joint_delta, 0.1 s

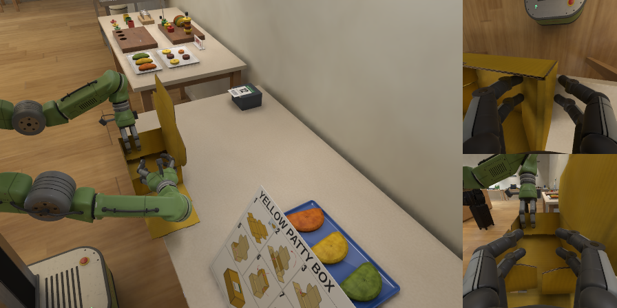R joints 17 8 52 19 126 -132 33, 536 -91 909, 1 99 -15, 100 -1 1, 51, tips 18 -33 147, 18 33 147, -18 36 147, -18 -33 147. L joints -1 -13 65 57 72 -138 -31, 495 114 852, 0 -32 -95, 0 95 -32, 55, tips 18 37 146, 18 -35 146, -18 -35 146, -18 33 146. Torso joints 677. Base. Camera 428 -913 1618, 33 69 -65, 90 -44 0

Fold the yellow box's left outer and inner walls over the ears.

R500515470487501498483501i500500500m500502500r500499500 L463512493501429490520485t500493499i500509499m500508499r500493499 T499 B500500500
